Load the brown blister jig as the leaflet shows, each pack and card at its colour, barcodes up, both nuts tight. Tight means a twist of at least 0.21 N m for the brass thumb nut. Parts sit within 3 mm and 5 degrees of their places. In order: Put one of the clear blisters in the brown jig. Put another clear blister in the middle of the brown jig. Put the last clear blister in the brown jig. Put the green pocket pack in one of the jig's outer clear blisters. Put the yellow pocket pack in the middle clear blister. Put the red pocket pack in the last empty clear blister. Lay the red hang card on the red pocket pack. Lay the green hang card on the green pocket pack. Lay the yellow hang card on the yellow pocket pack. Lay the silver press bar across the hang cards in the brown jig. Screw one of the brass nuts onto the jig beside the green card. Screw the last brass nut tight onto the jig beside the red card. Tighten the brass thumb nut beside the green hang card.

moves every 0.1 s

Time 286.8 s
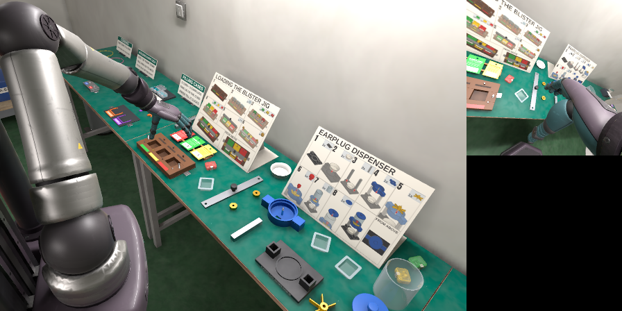C538 R455651461500600500595500531096t515488623i521606624m504606625r487607622l472604602e416548378

R500499499
Rm500498500
Ri498500500m500481499r500489501l500498501
Ri496500500m500456485r500458494l502476507
Ri495500500m502444462r502436467l506446496
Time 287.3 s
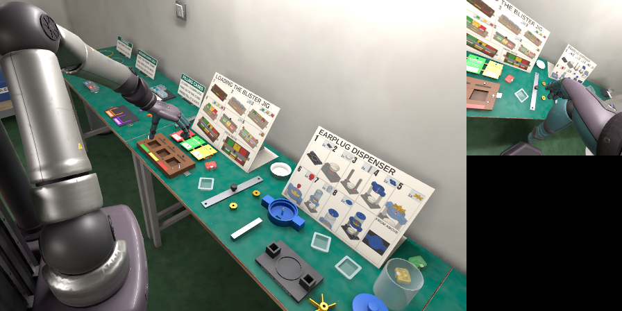C538 R455651461500600500595500531086t515488623i518605624m504574618r487579621l473590608e416548378

Rm502457456r503448447l507438468
Ri498500500m502481468r502475456l504461454
Rr501496478l502488462
Rm500499494
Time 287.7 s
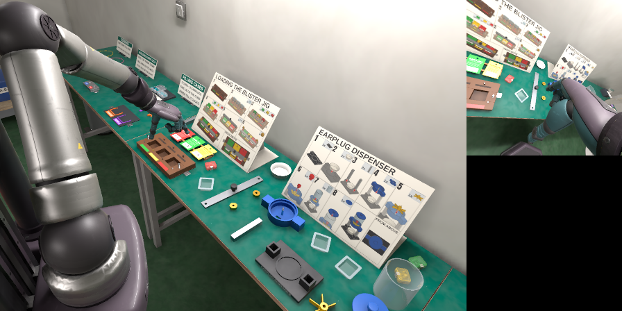C538 R455651461500600500595500531071t515488623i516605624m506544579r490539571l478539563e416548378

Rm500500495r500501495l501500494
R500497499
R500490499r500500498e500492501
R500480499r500500499e500482500
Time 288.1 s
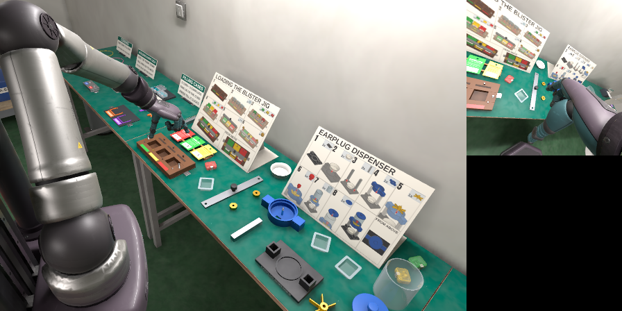C538 R455649461500600500595500531072t515488623i516605624m506544574r490540567l479539560e417547378

R500472498e500474500
R500468498e500471500
R500470498e500472501
R501476499e499475504
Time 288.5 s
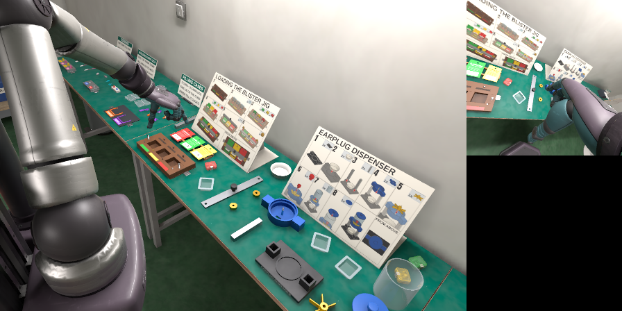C538 R455639461500600500595500531072t515488623i516605624m506544574r490540567l479539560e417538377

R501486499
hold
R500498499
hold
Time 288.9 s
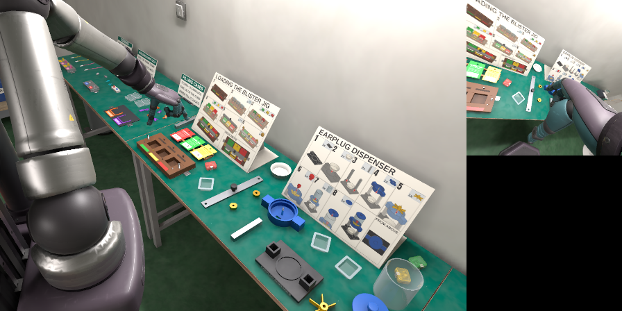C538 R455637461500600500595500531072t515488623i516605624m506544574r490540567l479539560e416534378

hold
B502502504
B508508516
B517517532
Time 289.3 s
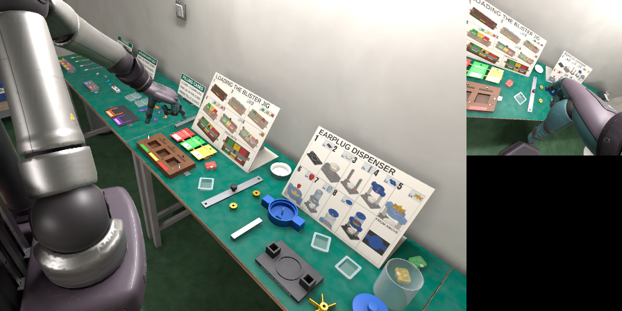C538 R452637463500600500594500534072t515488623i516605624m506544574r490540567l479539560e416534379

B525526548
B530533560
B533538567
B534539569
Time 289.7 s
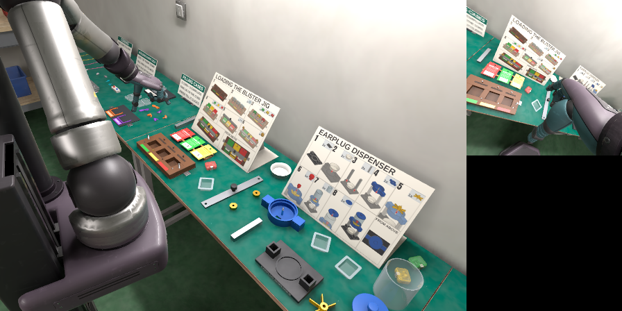C538 R434637485500600500586500550072t515488623i516605624m506544574r490540567l479539560e414534393

R500499498 B533536567
B529531559
B523525547
B515517531
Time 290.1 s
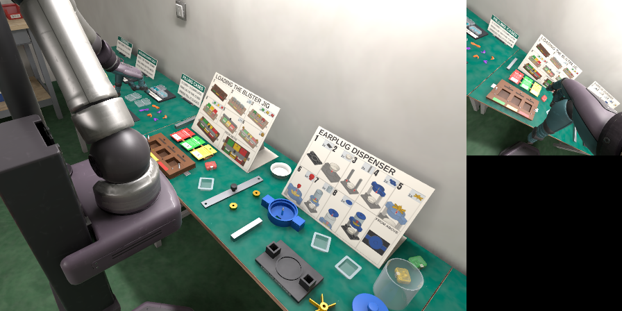C538 R415637500500600500577500564072t515488623i516605624m506544574r490540567l479539560e410534407

B506507514
hold
hold
hold
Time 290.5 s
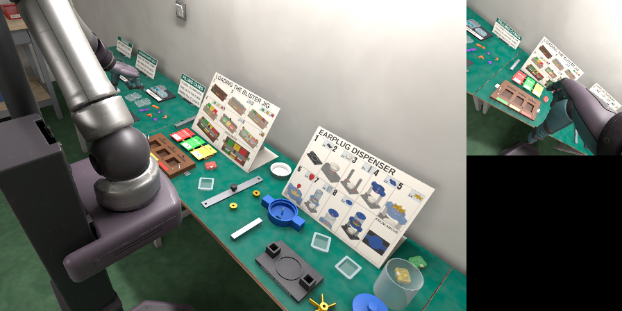C538 R413637500500600500576500564072t515488623i516605624m506544574r490540567l479539560e409534409

hold
hold
hold
hold
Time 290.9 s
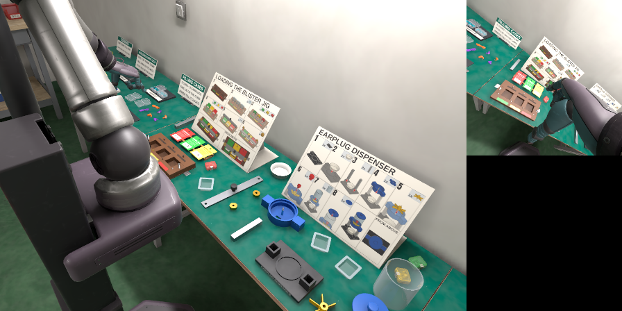C538 R413637500500600500576500564072t515488623i516605624m506544574r490540567l479539560e409534409

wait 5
R501499498
hold
hold
hold
R508499494500501500500t500505501i499495501
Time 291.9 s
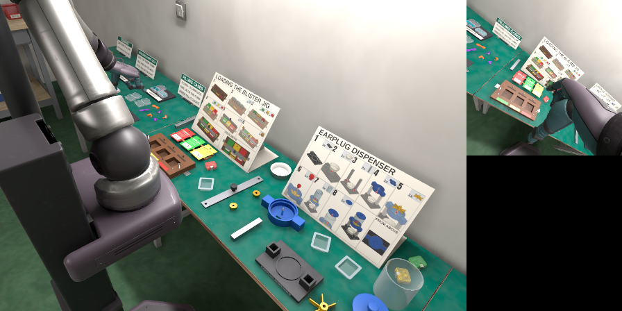C538 R413637500500600500576500564071t515488623i516605624m506544574r490540567l479539560e409534409

R517499489500503500500t500512501i499489501
R531499481500505500500t500512501i500487501
R543499475500507500500t500513500i500488500
R556499468500509500500t500502500i500497500m500500499r500500499
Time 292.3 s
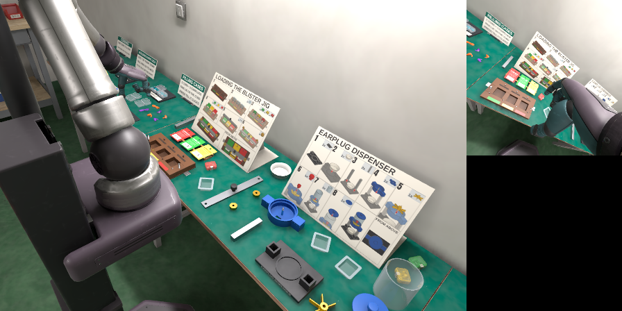C538 R423637494500600500580500560049t515503624i515590625m506544574r490540567l479539560e411531406

R566500462500511500500t500503500i500497500r500500498l500500499
R573500458500513500500t500503500i500497500r500500499l500501500
R576500456500514500500r500500499l500500499
R576500455500515500500i500498500m500500501r500500501l500500501
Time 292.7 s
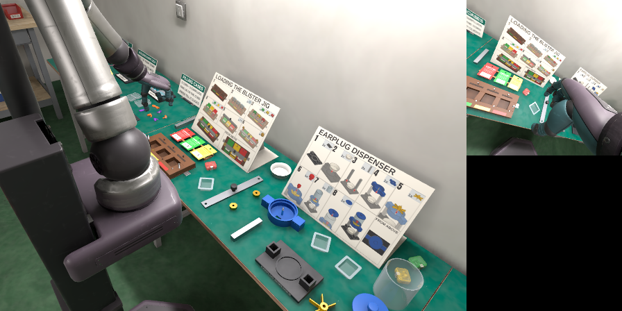C538 R446637480500600500588500548045t515505624i515587625m506544574r490540565l479539559e419525400

R576501454500515500500
R576502455500516500500
R576503455500516499500
R576503455499517499500
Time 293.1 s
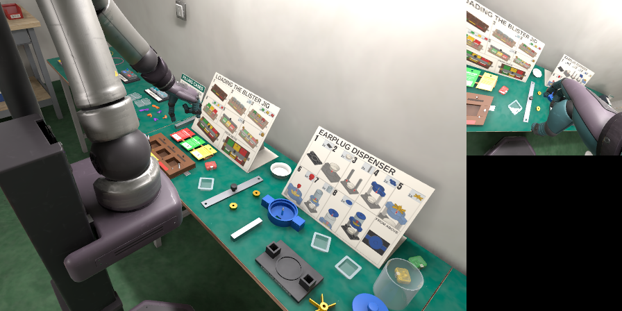C538 R471638465500600500595500532044t515506624i515587625m506544574r490540566l479539560e426522396

R575504455500517499500
R576505455500518500500
R576506455500518500500
R576507455500518500500
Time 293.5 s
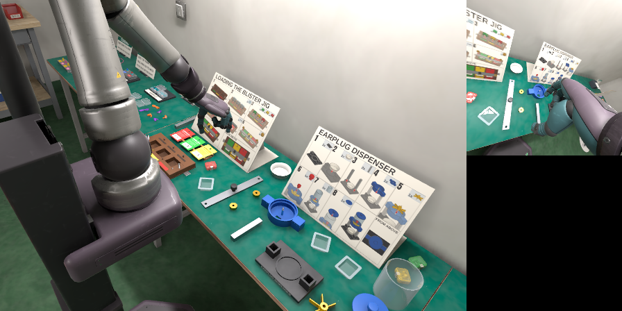C538 R495639450499600500599501512044t515506624i515587625m506544574r490540566l479539560e432521398

R575508455500518499500
R575510455500518499500
R575511455500519499500
R575513455500519499500
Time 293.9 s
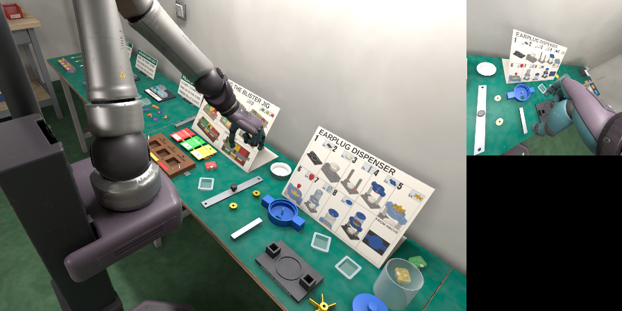C538 R520643436500600500600500491044t515506624i515587625m506544574r490540566l479539560e439524408

R575514455500519500500
R575517455500518500500
R575519455500518500500
R574522455500518499500
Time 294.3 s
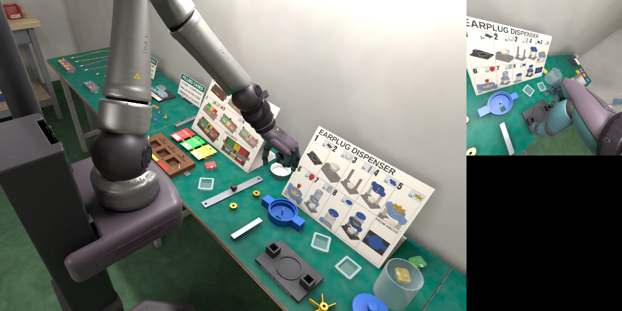C538 R544649421499600500596501471044t515506624i515587625m506544574r490540566l479539560e457529418

R573524456500518499500
R571528456500518499500
R570532457500517499500
R568537458500517499500
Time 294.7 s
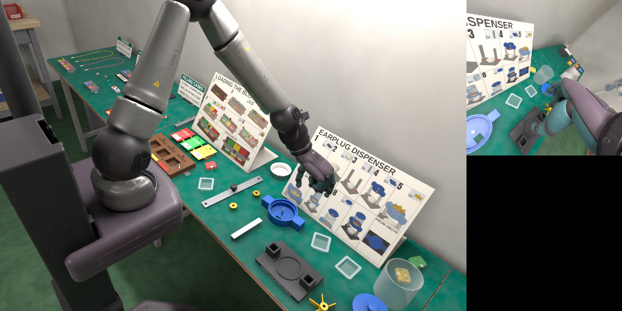C538 R567658407500600500588500453044t515506624i515587625m506544574r490540566l479539560e480539423

R566541460500516500500e571545497
R562547462500516500500e569551494
R558553464501516499500e565557492
R551560468501515499500
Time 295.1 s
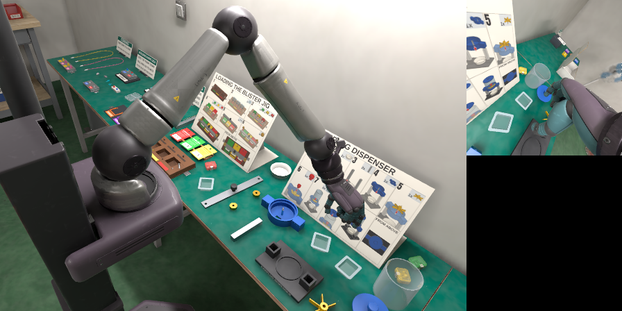C538 R587674394499600500578500437044t515506624i515587625m506544574r490540566l479539560e503555421

R543564473500514499500
R533565480500512499500
R523562485500510499500
R514554491500508499500
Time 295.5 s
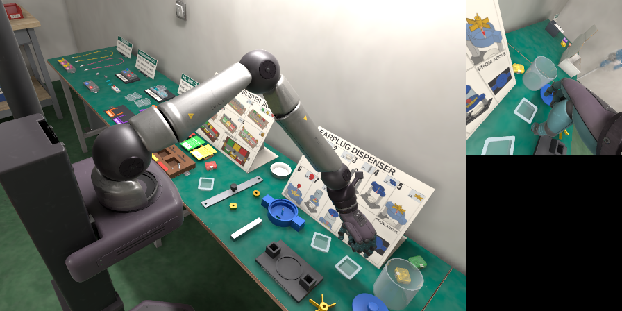C538 R598695387500600500569500427044t515506624i515587625m506544574r490540566l479539560e517576419

R508546494500507499500
R504535497500505499500
R501526498500504500500
R500515499
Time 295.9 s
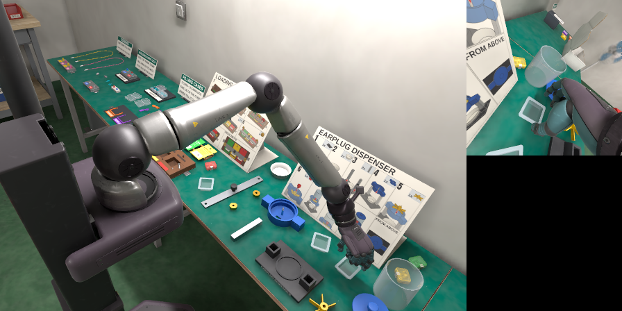C538 R600707386500600500564500423044t515506624i515587625m506544574r490540566l479539560e521590419

R499507499500501500500
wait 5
R499499500
hold
hold
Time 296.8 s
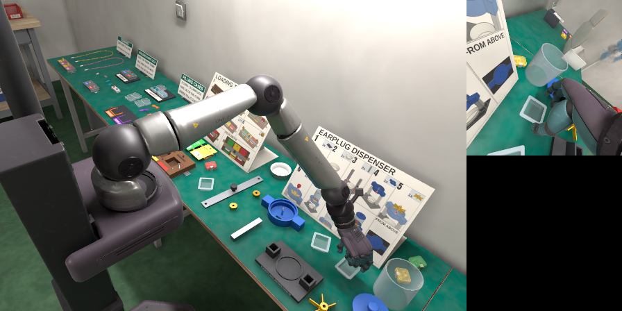C538 R600708386500600500564500423044t515506624i515587625m506544574r490540566l479539560e521591419

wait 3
R499504499
R499510499500501500500
R499517498
R500520498
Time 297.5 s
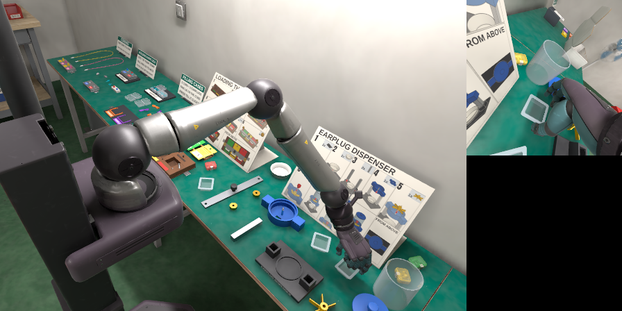C538 R600712386500600500563500423044t515506624i515587625m506544574r490540566l479539560e522594419

R500519499
R500515499
hold
hold
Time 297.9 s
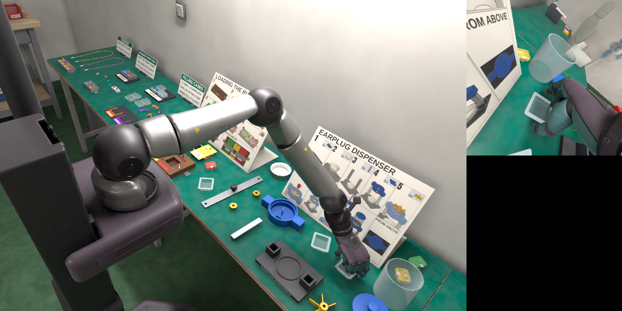C538 R600716386500600500563500422044t515506624i515587625m506544574r490540566l479539560e522599419

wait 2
Rt500506500i500494500
Rt500511500
Ri500494500
Rt500504500i500495500
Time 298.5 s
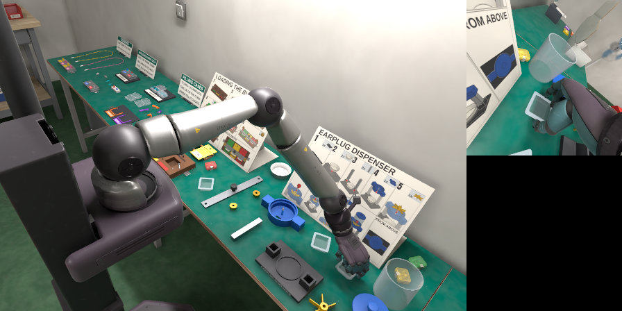C538 R600716386500600500563500422035t515513624i515583625m506544574r490540566l479539560e522599419

Rt500498500i500498500m500500499r500500499l500500499
Rr500500498
Rm500500498
Rt500502500i500498500l501500499
hold
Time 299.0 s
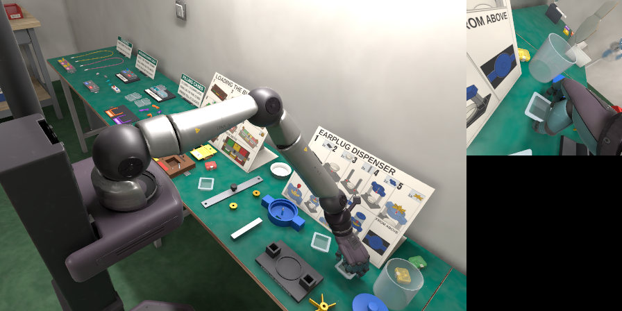C538 R600716386500600500563500422037t515510624i515581625m506544572r490540565l479539558e522599419

hold
R498492500
R496483502
R488473509500497500500
R477468517500494500500m500500499
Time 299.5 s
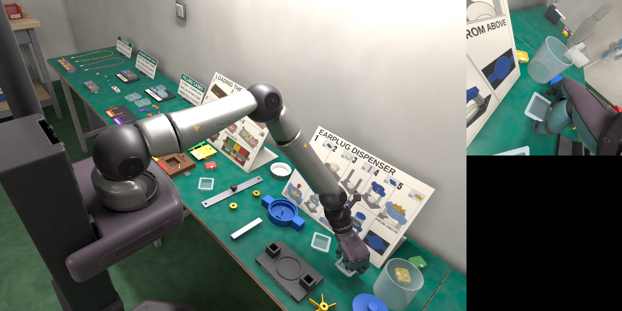C538 R599712387500600500564500423037t515511624i515581625m506544572r490540564l479539558e521595420

R461471529500491500500
R448477539500489500500
R439485547500487500500
R434491550500486500500
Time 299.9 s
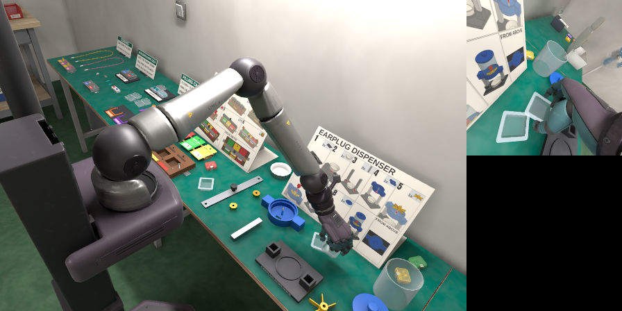C538 R585704398500600500572500431037t515511624i515581625m506544572r490540564l479539558e509584433

R433496551500485500500
R432498551500485500500
R432499551500484501500
R433499551500483501500
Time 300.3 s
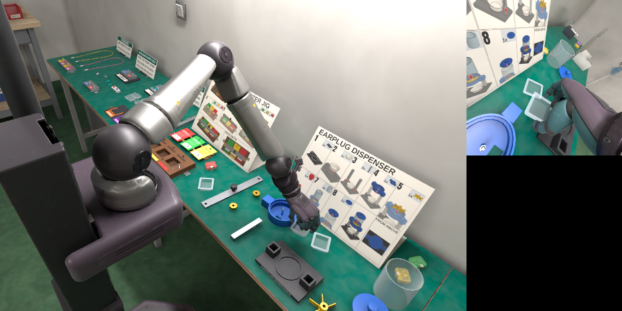C538 R563703416500600500583500444037t515511624i515581625m506544572r490540564l479539558e488582448

R433500551500483501500
R433500551500483500500
R432500550500482500500
R433500550501482500500
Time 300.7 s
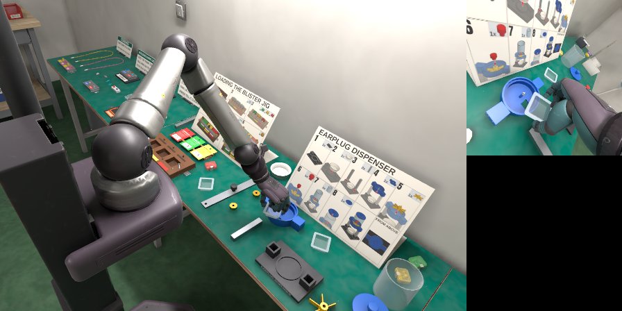C538 R542703434500600500592500462037t515511624i515581625m506544572r490540564l479539558e464581456

R433499550501481501500
R433499550501481501500
R433499551500481501500
R433500551500481500500
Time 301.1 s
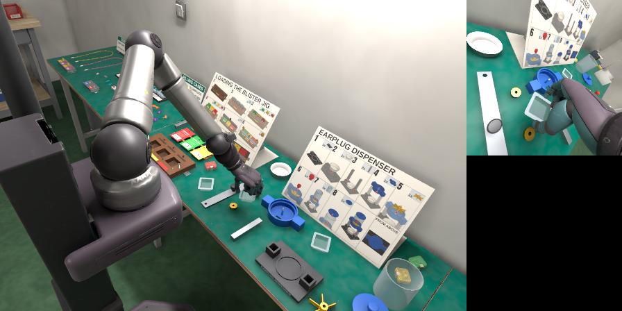C538 R520703452500600500598500482037t515511624i515581625m506544572r490540564l479539558e440581457

R433500551500481500500e442497487
R433500550500481500500e446495484
R433499551500481501500e453496483
R432500551500482501500e456496482
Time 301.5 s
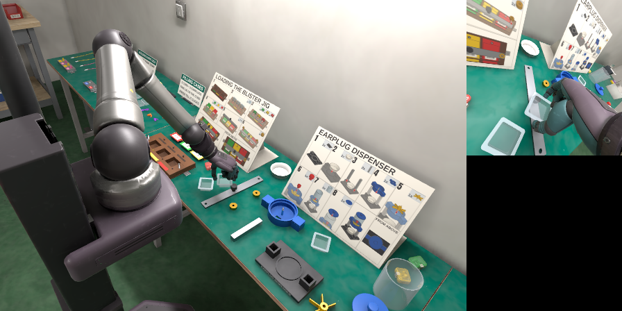C538 R499703469500600500600500504037t515511624i515581625m506544572r490540564l479539558e421580453

R432500551500482501500e462498483
R432500551500482501500e467499484
R433499551501482500500e471500485
R433499551501482500500e476502487
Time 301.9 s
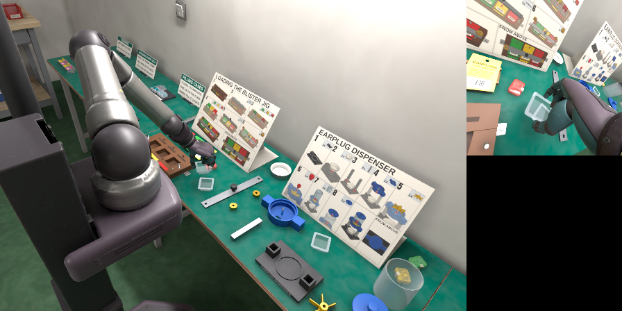C538 R477703487499600499597501524037t515511624i515581625m506544572r490540564l479539558e409580448

R433499551501482500500e481503490
R433499551500483501500e485505492
R433499551500483501500e488508495
R433500550500484501500e492511498
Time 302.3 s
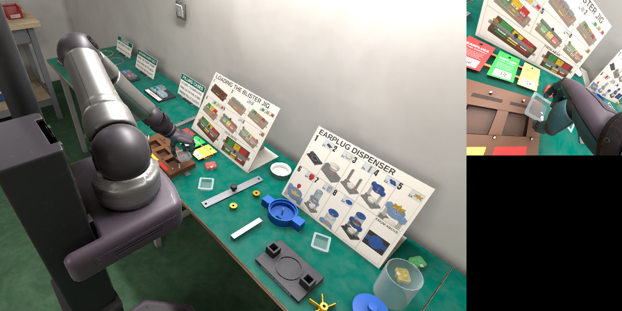C538 R455703505499600499590501543037t515511624i515581625m506544572r490540564l479539558e404581445

R434499550501485500500e495513501
R436499548501486500500e498517504
R442499544501488500500
R448501539500489500500
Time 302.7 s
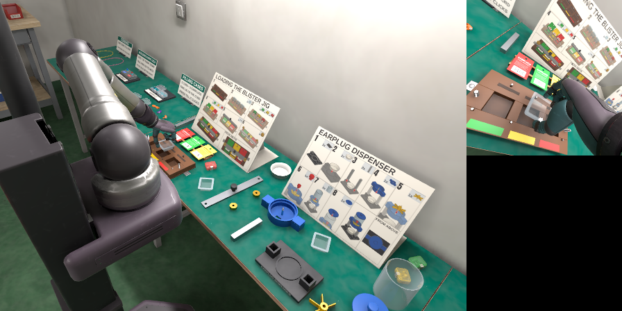C538 R435704522499600499582501557037t515511624i515581625m506544572r490540564l479539558e402586446

R457503532500491501500
R466507526500493501500
R477510517
R485512510
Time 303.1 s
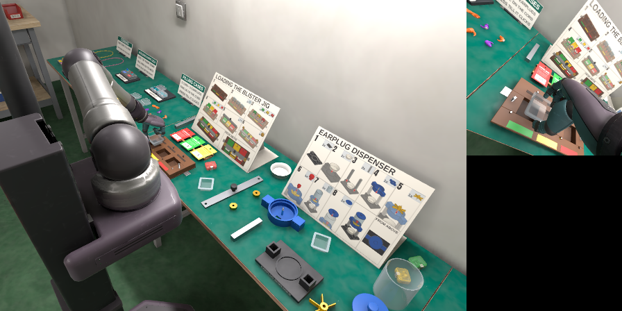C538 R423706532499600499577502564037t515511624i515581625m506544572r490540564l479539558e404592448

R493509504501499500500
hold
R500501499
hold
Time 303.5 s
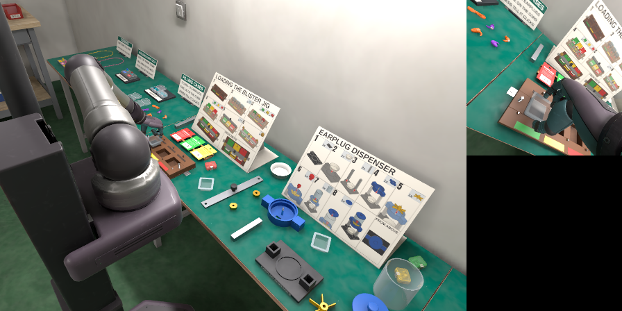C538 R421708533499600499576501564037t515511624i515581625m506544572r490540564l479539558e404596448

hold
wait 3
R501499499t499502500
hold
hold
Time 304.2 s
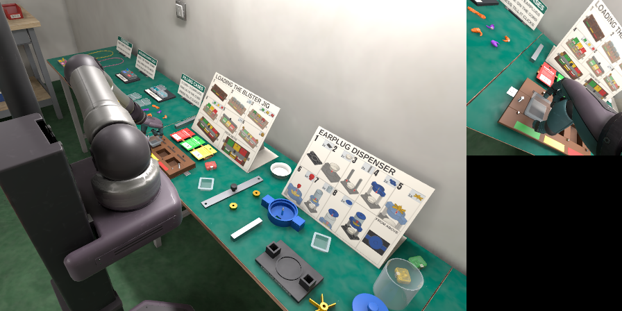C538 R421708533499600499576501564036t514511624i515581625m506544572r490540564l479539558e403596448

Rt500502500
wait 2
R500504498500500501500
R500508498t501502500
R500511498
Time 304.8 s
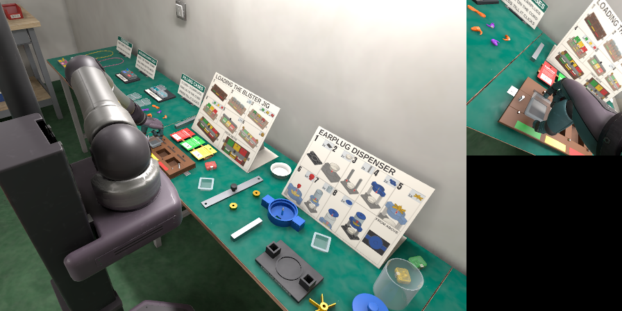C538 R421710533498600499576502564036t515511624i515581625m506544572r490540564l479539558e404596449

R500510499501500501500
hold
hold
hold
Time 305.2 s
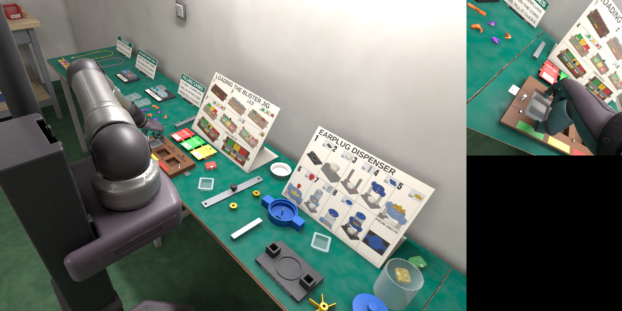C538 R421712533498600500576502564036t515511624i515581625m506544572r490540564l479539558e404599449

hold
Rt500501500i500499500
Rt499500500i500499500
Rt500498500i500502500
Rt500495500i500505500
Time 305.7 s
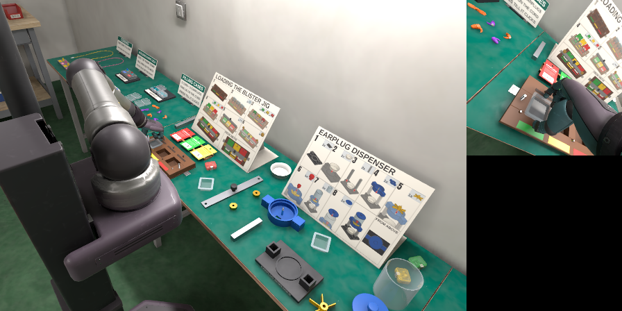C538 R421712533498600500576502564037t515510625i515582625m506544572r490540564l479539558e404599449

hold
Rt500497500i500504500m500500501
Rm500500502r500500501l500500501
hold
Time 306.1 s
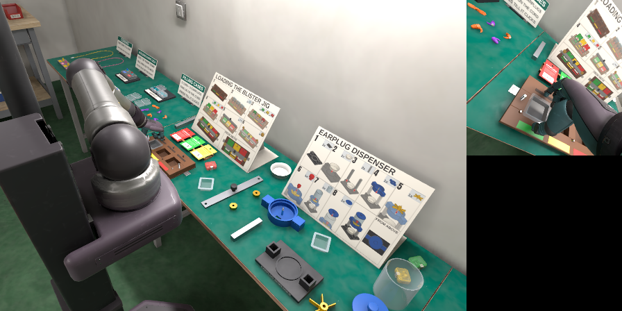C538 R421712533498600500576502564044t515506625i515587625m506544573r490540565l479539559e404599449

hold
Rm500500501r500500501
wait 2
R502492497
R505485495500501500500
R516479487500503500500
